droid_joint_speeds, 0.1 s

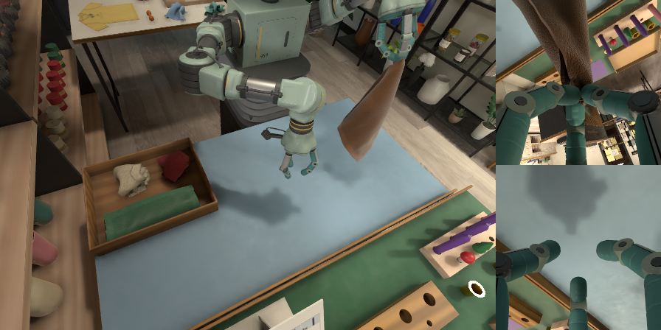R joints 103 32 -96 84 -121 102 90, 608 -188 159, 21 -1 -98, -34 94 -8, 40, tips 0 -28 147, 24 14 146, -24 14 146. L joints 133 23 -93 89 -118 108 120, 553 84 439, 59 -1 -81, 2 100 0, 1, tips 0 11 144, 7 -2 142, -3 -5 142. Torso joints 286. Base. Camera 914 -519 742, -52 29 -81, 41 91 6

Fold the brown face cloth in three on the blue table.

[0.00, 0.01, 0.00, 0.00, 0.00, 0.00, -0.01, 0.72, 0.000, 0.000, 0.000, 0.000, 0.000, 0.000, 0.000, 0.000, 0.000, 0.00, -0.01, 0.00, -0.01, 0.00, 0.00, 0.00, 1.00, 0.000, 0.000, 0.000, 0.000, 0.000, 0.000, 0.000, 0.000, 0.000, 0.000, 0.000, 0.000, 0.00]
